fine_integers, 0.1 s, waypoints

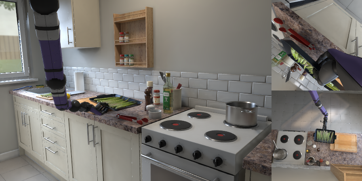R 494 259 1006, 92 -6 38, 38 -2 -93, 10, tips 18 45 116, 21 69 123, 4 69 124, -13 68 120, -27 65 107. Base. Camera -430 -935 1345, 70 69 -16, 70 -71 -2
49420,25900,100641,-8882,9599,-14203,953,1840,4479,11615,2080,6946,12251,424,6919,12441,-1264,6787,12014,-2720,6506,10747,0,0,0

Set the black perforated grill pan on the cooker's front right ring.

49589,25852,100947,-8677,9472,-14233,0,2273,7389,9355,2029,5102,11766,504,4408,11317,-1242,6372,11926,-2713,6580,10747,90,-12986,4
